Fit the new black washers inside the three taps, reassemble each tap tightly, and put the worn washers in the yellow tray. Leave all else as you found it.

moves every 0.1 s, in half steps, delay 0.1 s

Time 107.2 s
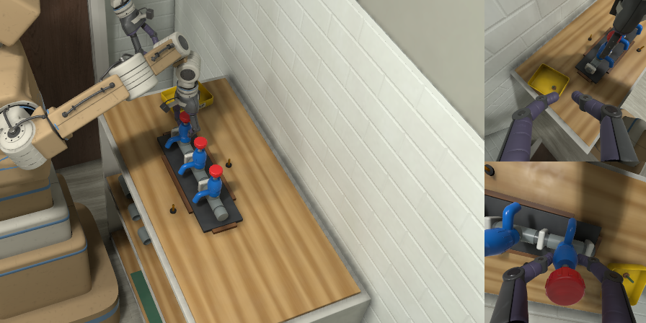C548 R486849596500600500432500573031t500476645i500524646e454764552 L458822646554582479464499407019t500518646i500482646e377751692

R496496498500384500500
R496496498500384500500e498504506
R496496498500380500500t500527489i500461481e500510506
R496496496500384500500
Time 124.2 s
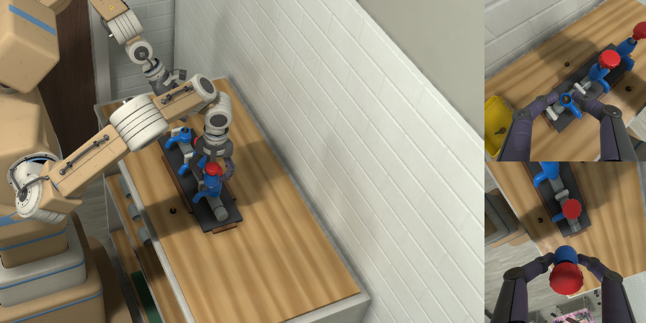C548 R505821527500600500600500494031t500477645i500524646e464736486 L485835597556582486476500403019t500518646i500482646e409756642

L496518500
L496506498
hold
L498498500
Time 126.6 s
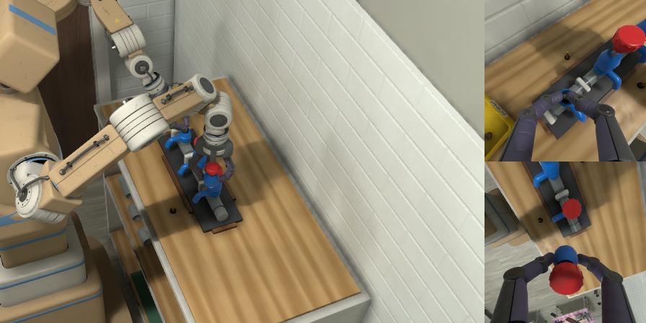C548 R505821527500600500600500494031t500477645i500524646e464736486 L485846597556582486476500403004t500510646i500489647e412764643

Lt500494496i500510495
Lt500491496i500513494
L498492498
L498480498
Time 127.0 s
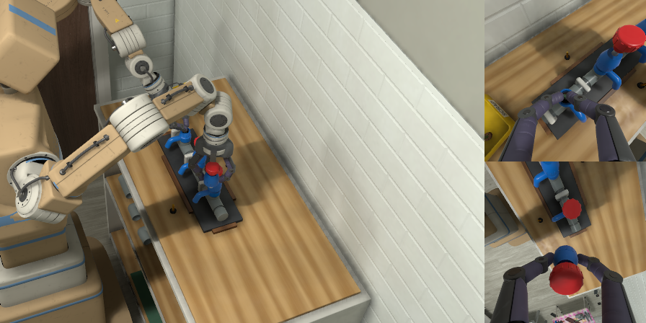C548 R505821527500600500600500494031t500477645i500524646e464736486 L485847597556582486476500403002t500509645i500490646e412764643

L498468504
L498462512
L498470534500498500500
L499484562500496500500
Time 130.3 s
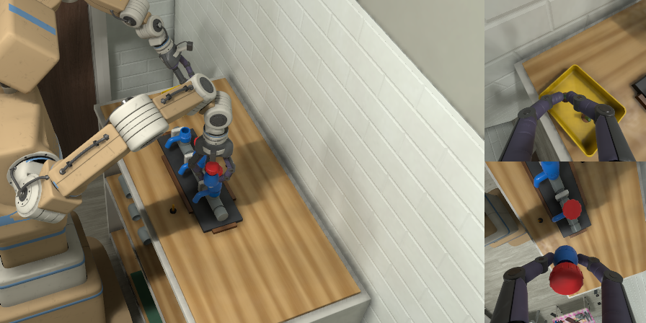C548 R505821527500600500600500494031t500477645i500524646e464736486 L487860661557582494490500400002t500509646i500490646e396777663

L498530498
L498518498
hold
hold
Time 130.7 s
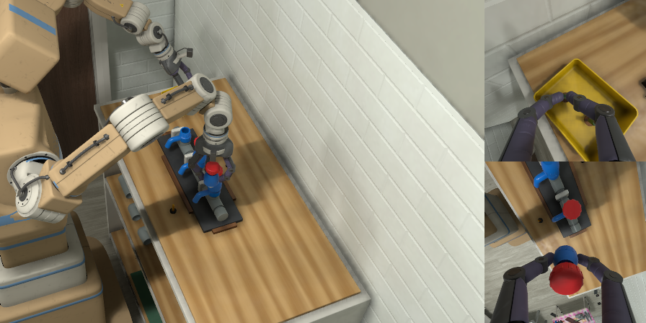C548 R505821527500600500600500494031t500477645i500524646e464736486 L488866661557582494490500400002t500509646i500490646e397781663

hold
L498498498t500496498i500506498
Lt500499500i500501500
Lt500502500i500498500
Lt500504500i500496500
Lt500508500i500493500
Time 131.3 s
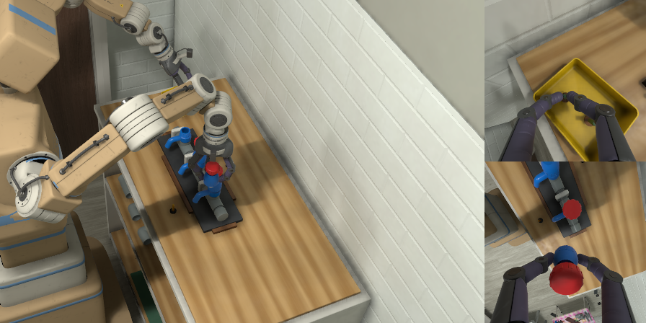C548 R505821527500600500600500494031t500477645i500524646e464736486 L488866661557582494490500400005t500511646i500489646e397781663

Lt500508500i500493500
Lt500505500i500496500
hold
L498490498
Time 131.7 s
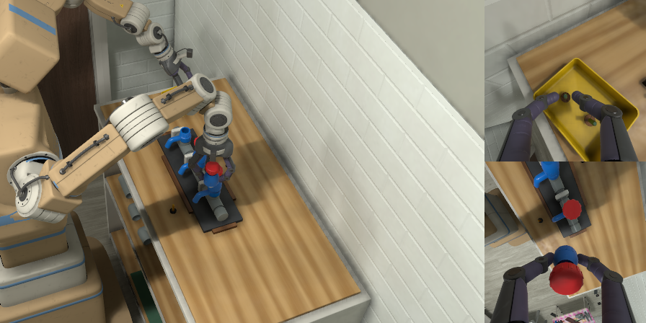C548 R505821527500600500600500494031t500477645i500524646e464736486 L488866661557582494490500400019t500518646i500483646e397781663

L498478498
L500466492
L504460484500502500500
L514460462500502498500
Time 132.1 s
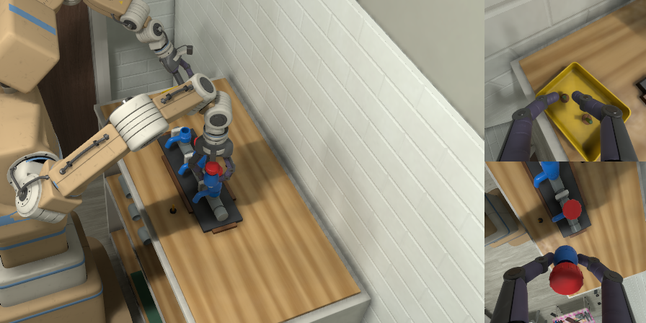C548 R505821527500600500600500494031t500477645i500524646e464736486 L488862660557582494490500401019t500518646i500482646e397779663

L527466432500504496500
L537476410500504496500
L541484396500506496500
L543490390500506494500
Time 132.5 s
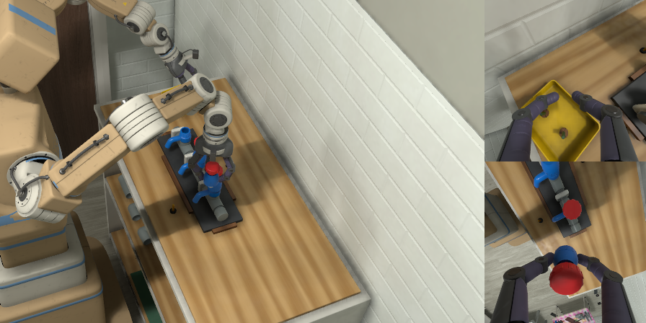C548 R505821527500600500600500494031t500477645i500524646e464736486 L494856645559580492487500401019t500518646i500482646e401776659

L545492386498506492500
L545492386498506492500
L543492390498508494500
L541496392500508494500
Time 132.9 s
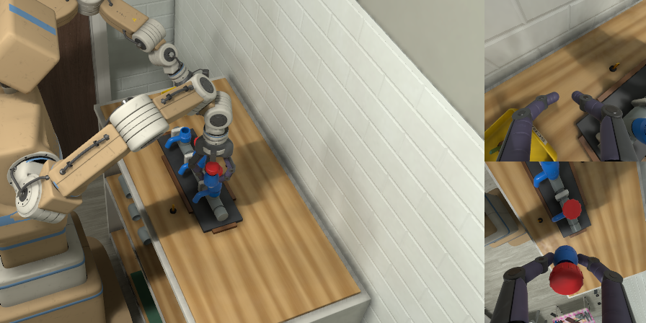C548 R505821527500600500600500494031t500477645i500524646e464735486 L504855621562577489482500402019t500518646i500482646e412776649

L543496390500506494500
L541498396498504494500
L535502406498504494500
L529506422
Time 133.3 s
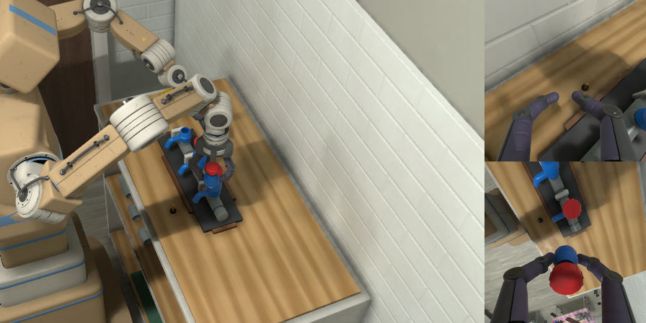C548 R505821527500600500600500494031t500477645i500524646e464735486 L514855598564575485478500402019t500518646i500482646e422779634

L521512444
L514514460
L506514480
L500510492
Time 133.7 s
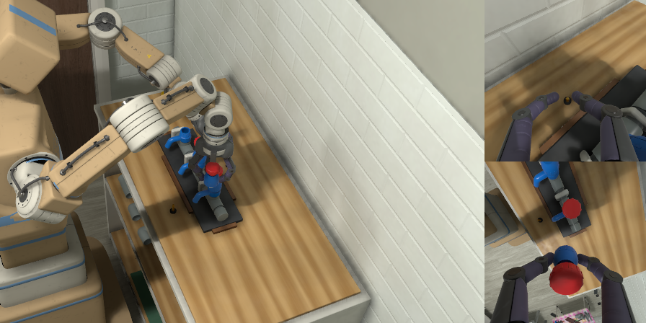C548 R505821527500600500600500494031t500477645i500524646e464735486 L518858587565575485477500403019t500518646i500482646e426784622

hold
hold
hold
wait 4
L496498504
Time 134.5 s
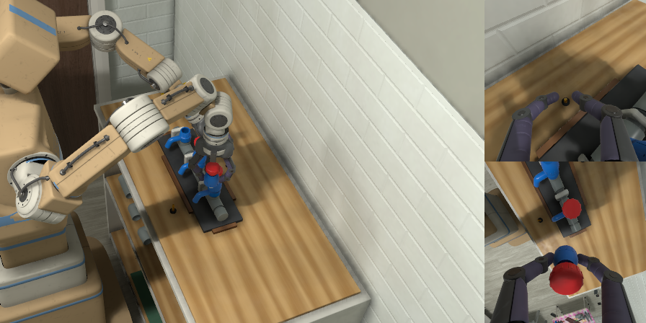C548 R505821527500600500600500494031t500477645i500524646e464735486 L519859586565574485477500403019t500518646i500482646e427785621

hold
hold
hold
L496506502
L496516502
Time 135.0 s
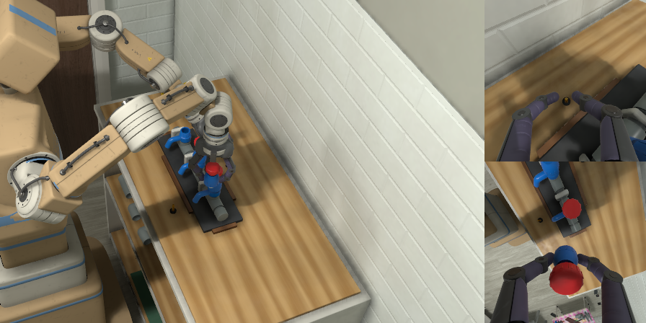C548 R505821527500600500600500494031t500477645i500524646e464735486 L518860587565574485477500403019t500518646i500482646e427785621

L496526502
L498528500
L498524500
L496514500
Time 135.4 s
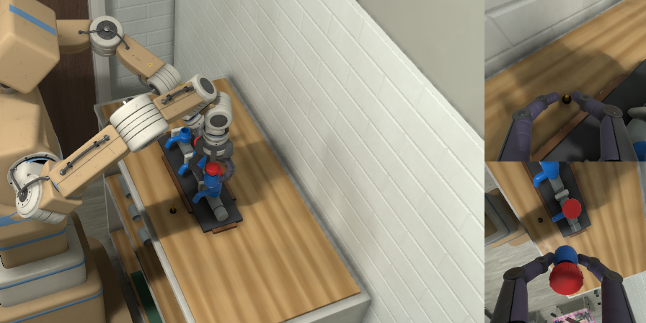C548 R505821527500600500600500494031t500477645i500524646e464736486 L518866587565575485477500403019t500518646i500482646e427789621

hold
hold
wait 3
Lt500495500i500504500
hold
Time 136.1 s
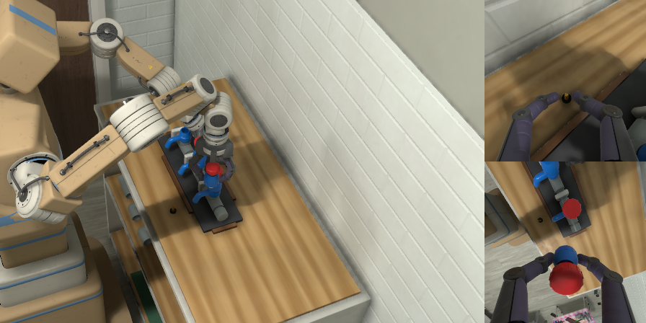C548 R505821527500600500600500494031t500477645i500524646e464735486 L518867587565574485477500403019t500518646i500482646e427790620

Li500504500
Lt500495500i500504500
Li500504500
Lt500495500i500504500
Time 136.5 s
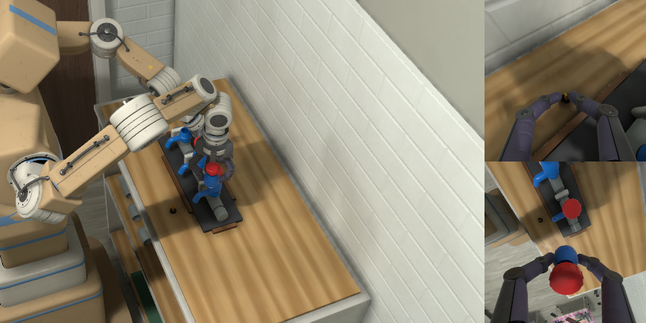C548 R505821527500600500600500494031t500477645i500524646e464735486 L518867587565574485477500403008t500512646i500487646e427790620

Lt500495500i500505500
Lt500499500i500501500
Lt500497498i500505497
Lt500494497i500510495
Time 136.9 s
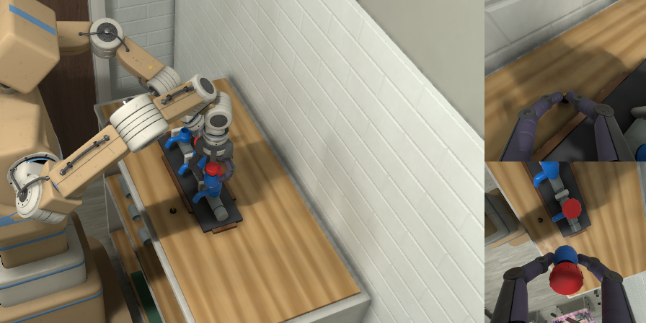C548 R505821527500600500600500494031t500477645i500524646e464735486 L518867587565574485477500403004t500510647i500489647e427790620

Lt500492496i500513494
Li500512495
L496490500
L496478500
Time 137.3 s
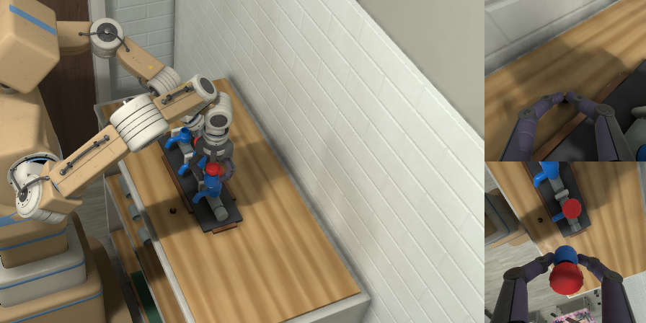C548 R505821527500600500600500494031t500477645i500524646e464736486 L518867587565574485477500403001t500509646i500491646e427790620

L498454502
L498424500
L494408502
L490400502
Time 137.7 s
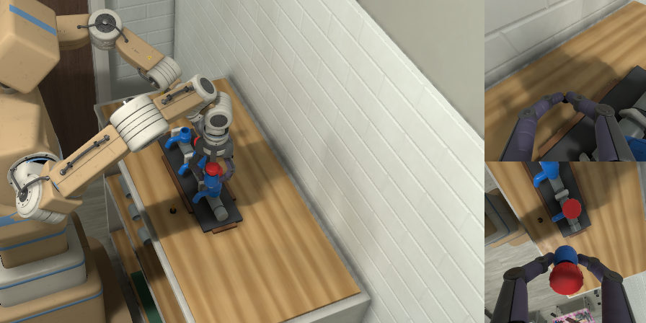C548 R505821527500600500600500494031t500477645i500524646e464735486 L519856587565574485477500403001t500509645i500491646e427784622

L478408506500502500500
L460426512
L436450519
L412470525
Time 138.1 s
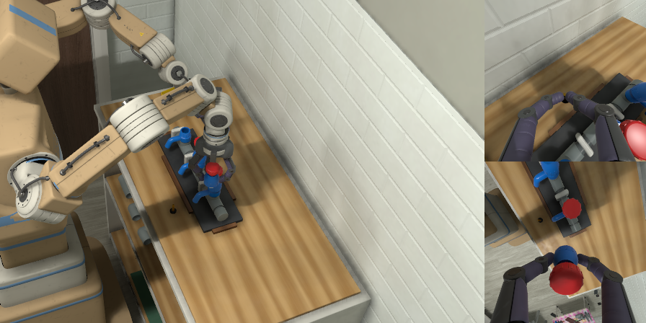C548 R505821527500600500600500494031t500477645i500524646e464736486 L513838589566574485477500403001t500509645i500491646e423771627

L400484531
L396492531
L410502525
L430516519e470496536
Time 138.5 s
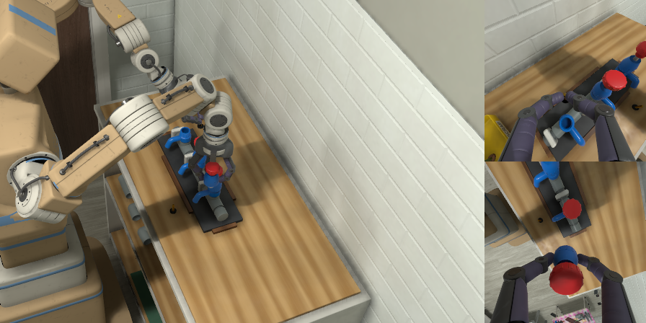C548 R505821527500600500600500494031t500477645i500524646e464736486 L493835595566574485477500403001t500509645i500491646e413764643

L452522512
L476522506
L490516502
hold
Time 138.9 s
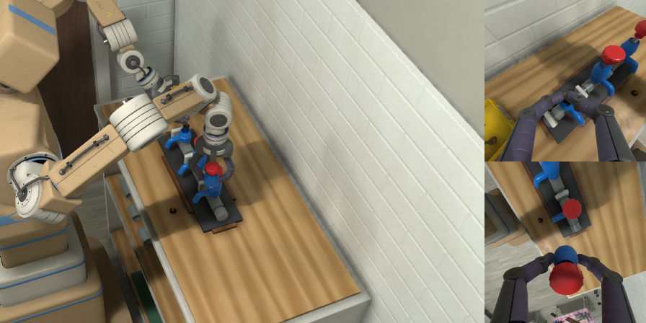C548 R505821527500600500600500494031t500477645i500524646e464736486 L485840597565574484477500403001t500509645i500491646e409764648

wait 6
L498498498
hold
hold
hold
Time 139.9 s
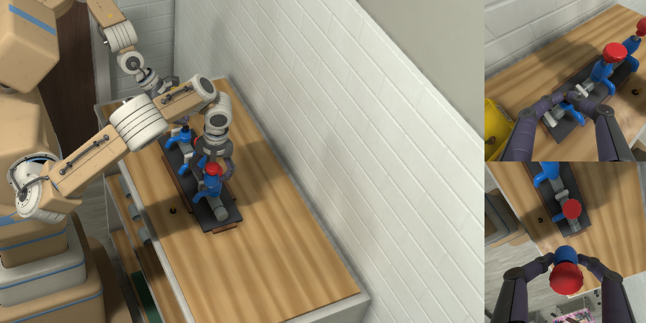C548 R505821527500600500600500494031t500477645i500524646e464736486 L484841597565574484477500403001t500509645i500491646e409765648

L498498498
L496502496
L496506496
L496508498
L498510500
L498510500
